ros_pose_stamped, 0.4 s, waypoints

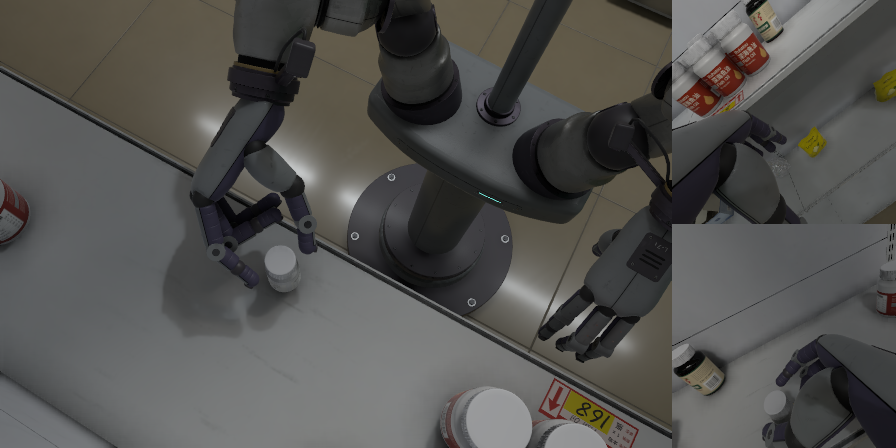R 575 -85 1311, 34 73 -59, 84 -52 -15, 23, tips 16 20 137, 25 82 138, 5 35 97, -11 30 87. L 395 212 1186, 0 0 -100, -100 0 0, 106, tips 17 12 136, 28 -115 137, 5 -116 138, -18 -116 134. Camera 686 48 1860, -29 -17 -94, -54 84 1
right_pose: {position: {x: 0.5753, y: -0.0845, z: 1.3106}, orientation: {x: -0.794, y: -0.404, z: -0.358, w: 0.278}}
right_gripper: {position: 0.0225}
right_thumb: {thumb_x: 0.0162, thumb_y: 0.0198, thumb_z: 0.1367}
right_index: {index_x: 0.0253, index_y: 0.0821, index_z: 0.1382}
right_middle: {middle_x: 0.0055, middle_y: 0.0355, middle_z: 0.0970}
right_ring: {ring_x: -0.0109, ring_y: 0.0302, ring_z: 0.0869}
left_pose: {position: {x: 0.3946, y: 0.2120, z: 1.1856}, orientation: {x: 0.707, y: -0.707, z: 0.000, w: 0.000}}
left_gripper: {position: 0.1056}
left_thumb: {thumb_x: 0.0165, thumb_y: 0.0121, thumb_z: 0.1358}
left_index: {index_x: 0.0284, index_y: -0.1149, index_z: 0.1373}
left_middle: {middle_x: 0.0055, middle_y: -0.1156, middle_z: 0.1378}
left_ring: {ring_x: -0.0176, ring_y: -0.1160, ring_z: 0.1338}

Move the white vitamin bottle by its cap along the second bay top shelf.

right_pose: {position: {x: 0.5599, y: -0.1039, z: 1.3388}, orientation: {x: -0.795, y: -0.404, z: -0.358, w: 0.278}}
right_gripper: {position: 0.0347}
right_thumb: {thumb_x: 0.0172, thumb_y: 0.0118, thumb_z: 0.1367}
right_index: {index_x: 0.0262, index_y: 0.0899, index_z: 0.1382}
right_middle: {middle_x: 0.0055, middle_y: 0.0363, middle_z: 0.0987}
right_ring: {ring_x: -0.0109, ring_y: 0.0304, ring_z: 0.0875}
left_pose: {position: {x: 0.3945, y: 0.2119, z: 1.1855}, orientation: {x: 0.707, y: -0.707, z: 0.000, w: 0.000}}
